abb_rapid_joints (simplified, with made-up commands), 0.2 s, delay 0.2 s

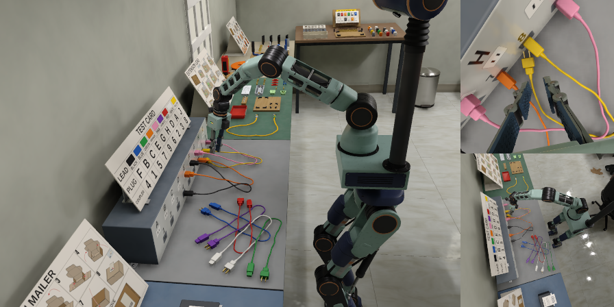R joints 7 57 -27 78 39 43 -15, 632 -242 79, 20 -2 -98, -55 -83 -10, 27. Torso joints 388. Base. Camera 260 1380 968, 16 -86 -48, -99 -15 -7
MoveAbsJ [7.0,57.0,-27.4,77.7,39.4,43.5,-14.6], v10, fine, tool0;
g_MoveTo 27.1;
Set_torso [388.0];
Set_base [0.0,0.0,0.0];

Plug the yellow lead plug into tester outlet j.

MoveAbsJ [6.9,58.1,-27.2,77.0,39.8,43.3,-13.4], v30, fine, tool0;
Set_base [-0.1,0.0,0.0];
